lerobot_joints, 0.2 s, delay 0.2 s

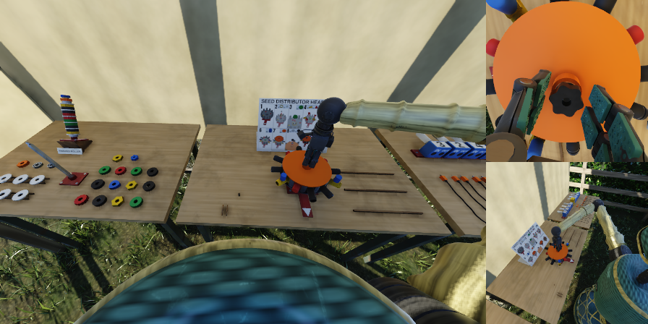R joints 122 66 54 124 97 78 -9, 596 -331 976, 0 0 -100, 88 -47 0, 50. Torso joints 648. Base. Head -4 48. Camera 129 -6 1494, 67 -4 -74, -6 -100 0
{"j1.pos": 122.2, "j2.pos": 65.7, "j3.pos": 53.7, "j4.pos": 123.7, "j5.pos": 97.1, "j6.pos": 78.0, "j7.pos": -9.0, "grip.pos": 45, "t1.pos": 647.6, "forward.pos": 0.0, "left.pos": 0.0, "turn_left.pos": 0.0, "pan.pos": -3.6, "tilt.pos": 48.0}

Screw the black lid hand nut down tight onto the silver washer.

{"j1.pos": 121.3, "j2.pos": 65.8, "j3.pos": 54.5, "j4.pos": 123.7, "j5.pos": 97.0, "j6.pos": 78.5, "j7.pos": -55.6, "grip.pos": 45, "t1.pos": 647.9, "forward.pos": 0.0, "left.pos": 0.0, "turn_left.pos": 0.0, "pan.pos": -3.7, "tilt.pos": 48.0}
